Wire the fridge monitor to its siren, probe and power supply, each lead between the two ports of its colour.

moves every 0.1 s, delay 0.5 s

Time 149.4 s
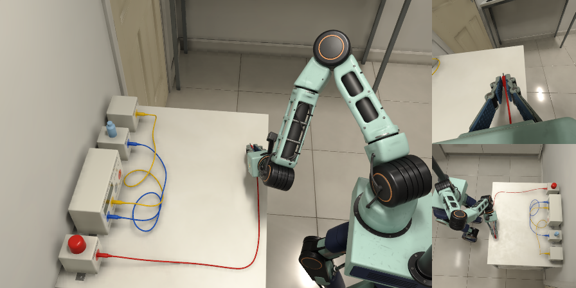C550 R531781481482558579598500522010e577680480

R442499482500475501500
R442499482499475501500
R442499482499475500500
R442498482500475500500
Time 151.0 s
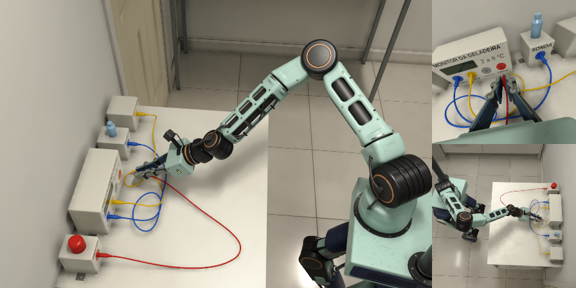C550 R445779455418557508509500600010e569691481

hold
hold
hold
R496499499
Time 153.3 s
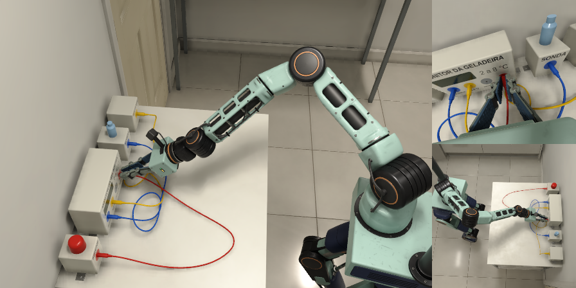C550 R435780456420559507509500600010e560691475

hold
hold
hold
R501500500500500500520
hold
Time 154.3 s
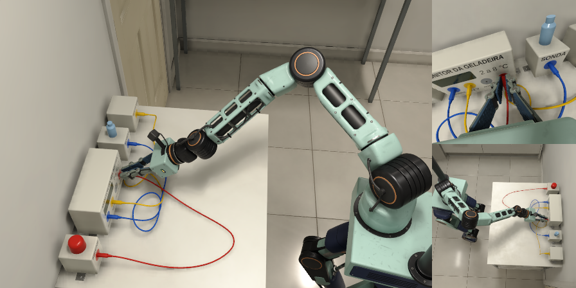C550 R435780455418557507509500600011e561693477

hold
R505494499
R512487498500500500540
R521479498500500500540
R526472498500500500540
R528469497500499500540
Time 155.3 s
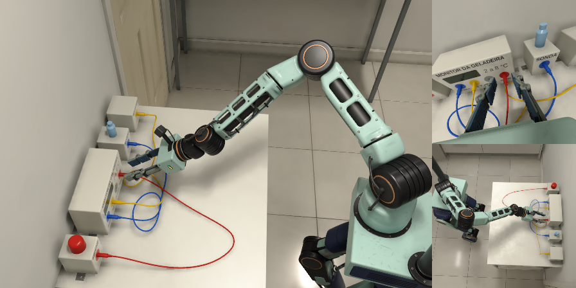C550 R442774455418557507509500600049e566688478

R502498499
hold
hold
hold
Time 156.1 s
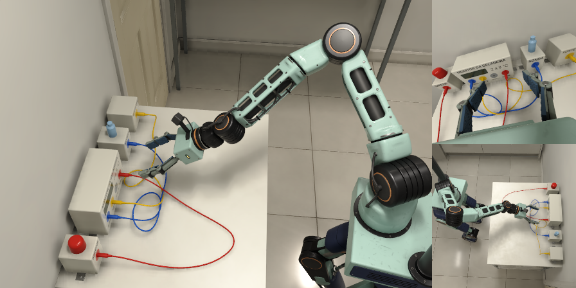C550 R453762454418557507509500600097e579674477

hold
hold
hold
hold
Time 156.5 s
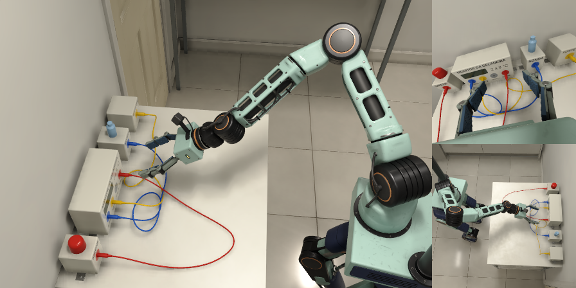C550 R453762454418557507509500600097e579674477

hold
hold
hold
hold
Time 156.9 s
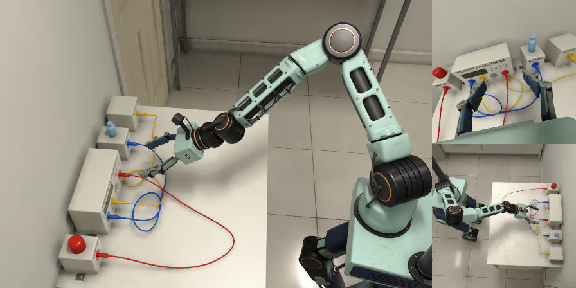C550 R453762454418557507509500600097e579674477

done
